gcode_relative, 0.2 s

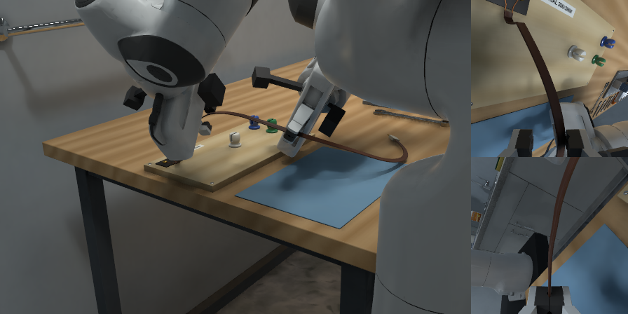R 401 177 89, -26 90 -34, 56 -15 -81, 1. L 510 257 109, 17 -65 -74, 42 -63 65, 26. Camera -116 737 341, 71 -61 -36, -66 -75 -4

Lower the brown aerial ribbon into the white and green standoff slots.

T1 G91 G1 X1.6 Y-9.9 Z2.7 A-3.0 B-2.6 C2.1 S0.0
T2 G91 G1 X-2.5 Y8.5 Z3.2 A-0.1 B1.7 C1.9 S26.4
